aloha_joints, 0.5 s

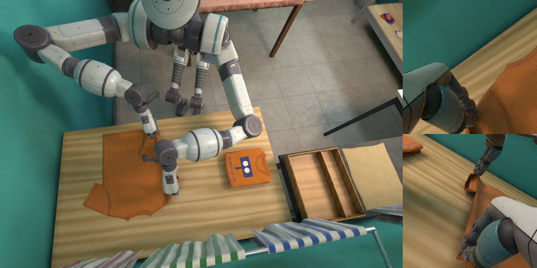R joints -33 136 66 135 56 -56 83, 594 -14 842, -4 9 -100, 92 40 0, 0, tips 21 49 153, 31 61 155, 6 62 153. L joints 106 35 -60 100 38 -103 69, 853 167 868, -2 5 -100, -91 -41 0, 0, tips 20 -51 153, 31 -60 154, 6 -62 154. Torso joints 269. Base. Camera 885 291 1814, -33 -5 -94, -24 97 3
[1.851, 0.616, -1.043, 1.741, 0.657, -1.801, 1.205, 0.00, 0.020, -0.051, 0.153, 0.031, -0.060, 0.154, 0.006, -0.062, 0.154, -0.575, 2.380, 1.143, 2.354, 0.980, -0.985, 1.440, 0.00, 0.021, 0.049, 0.153, 0.031, 0.061, 0.155, 0.006, 0.062, 0.153, 0.269, 0.000, 0.000, 0.000]

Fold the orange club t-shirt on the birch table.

[1.934, 0.496, -1.070, 1.632, 0.640, -1.877, 1.170, 0.00, 0.026, -0.084, 0.138, 0.028, -0.038, 0.143, 0.007, -0.053, 0.149, -0.591, 2.256, 1.156, 2.334, 1.062, -0.847, 1.347, 0.00, 0.026, 0.083, 0.138, 0.028, 0.039, 0.144, 0.007, 0.053, 0.148, 0.269, 0.000, 0.000, 0.000]
